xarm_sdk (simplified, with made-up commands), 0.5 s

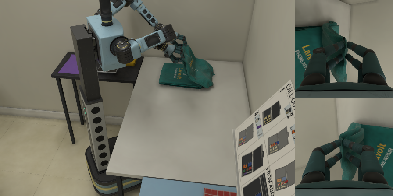R 532 -31 215, 70 -46 -54, -46 29 -84, 0, tips 18 -11 129, 19 5 128, -19 9 129, -19 -8 129. L 640 138 214, 71 -45 -54, 46 -29 84, 1, tips 18 11 129, 19 -6 127, -19 -7 128, -19 10 130. Base. Camera -339 -1612 1270, 29 74 -61, 93 -38 -3
right.set_servo_cartesian([532.2, -31.2, 215.1, -123.0, -0.4, -122.9])
right.set_gripper_position(0)
right.move_thumb(18.3, -10.7, 128.8)
right.move_index(18.6, 5.3, 127.7)
right.move_middle(-18.6, 8.5, 128.6)
right.move_ring(-18.6, -8.5, 128.6)
left.set_servo_cartesian([639.6, 137.5, 214.3, 122.7, 0.2, 57.4])
left.set_gripper_position(9)
left.move_thumb(17.9, 11.3, 129.4)
left.move_index(18.6, -6.0, 127.2)
left.move_middle(-18.6, -7.3, 128.2)
left.move_ring(-18.6, 10.1, 129.7)
base.move(0.0, 0.0, 0.0)

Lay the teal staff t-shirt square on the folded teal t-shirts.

right.set_servo_cartesian([522.5, -25.5, 204.3, -123.9, -0.3, -122.9])
right.move_thumb(18.8, 10.4, 117.5)
right.move_index(18.6, -23.7, 106.7)
right.move_middle(-18.6, -22.9, 106.7)
right.move_ring(-18.6, 22.6, 106.5)
left.set_servo_cartesian([629.9, 143.7, 203.0, 123.5, 0.1, 57.5])
left.set_gripper_position(4)
left.move_thumb(18.5, -11.0, 117.2)
left.move_index(18.6, 22.3, 107.2)
left.move_middle(-18.6, 22.5, 106.7)
left.move_ring(-18.6, -23.7, 105.8)
base.move(0.0, 0.1, 0.0)
